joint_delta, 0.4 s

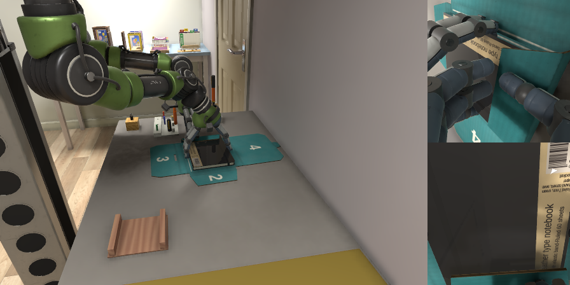R joints -38 -8 86 -35 -55 -117, 399 -42 17, 0 0 -100, -98 19 0, 126, tips 0 -75 145, 12 69 146, -12 69 146. L joints -15 -8 89 5 -80 -81, 376 29 43, -6 -71 -71, 6 70 -71, 5, tips 0 9 143, 12 -13 147, -12 -13 147. Torso joints 779. Base. Camera 111 -755 453, 35 81 -47, 91 -41 -1

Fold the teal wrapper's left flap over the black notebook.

R496501485488506519485t500525507i500480504m500480504 L504505480500514494513t500513505i500500500m500500500 T499 B500500500
